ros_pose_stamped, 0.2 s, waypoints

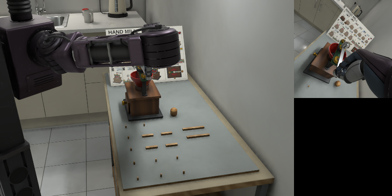R 416 -182 234, 0 0 -100, 70 71 0, 0, tips 13 32 103, 20 43 105, 5 43 105, -8 36 47, -18 35 43. Base. Camera -318 -889 656, 63 62 -46, 70 -72 0
pose: {position: {x: 0.4156, y: -0.1817, z: 0.2340}, orientation: {x: 0.381, y: 0.925, z: -0.002, w: 0.000}}
gripper: {position: 0.0000}
thumb: {thumb_x: 0.0128, thumb_y: 0.0316, thumb_z: 0.1035}
index: {index_x: 0.0203, index_y: 0.0430, index_z: 0.1054}
middle: {middle_x: 0.0053, middle_y: 0.0430, middle_z: 0.1050}
ring: {ring_x: -0.0084, ring_y: 0.0357, ring_z: 0.0471}
little: {little_x: -0.0183, little_y: 0.0349, little_z: 0.0432}
base: {forward: 0.0000, left: 0.0000, turn_left: 0.000}

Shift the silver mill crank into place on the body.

pose: {position: {x: 0.4155, y: -0.1818, z: 0.2341}, orientation: {x: 0.381, y: 0.925, z: -0.002, w: 0.000}}
gripper: {position: 0.0105}
thumb: {thumb_x: 0.0128, thumb_y: 0.0246, thumb_z: 0.1045}
index: {index_x: 0.0213, index_y: 0.0530, index_z: 0.1064}
middle: {middle_x: 0.0053, middle_y: 0.0530, middle_z: 0.1060}
ring: {ring_x: -0.0084, ring_y: 0.0337, ring_z: 0.0541}
little: {little_x: -0.0183, little_y: 0.0339, little_z: 0.0462}
